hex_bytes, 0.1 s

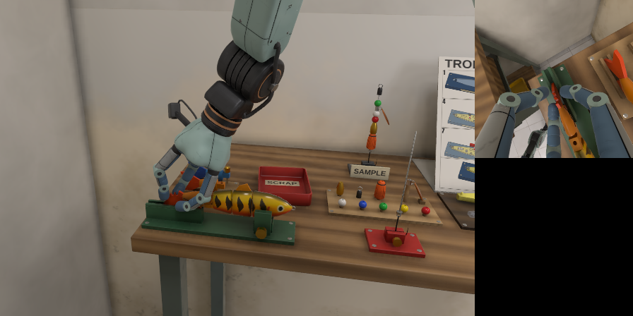R -101 300 571, -49 87 9, 83 42 37, 21, tips 0 -17 147, 17 9 147, -17 9 147. Base. Camera 1207, 1 37 93, 100 -2 0

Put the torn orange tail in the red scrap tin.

800800800800800800EB48008288017CE7E67FF80C7E8804800800800
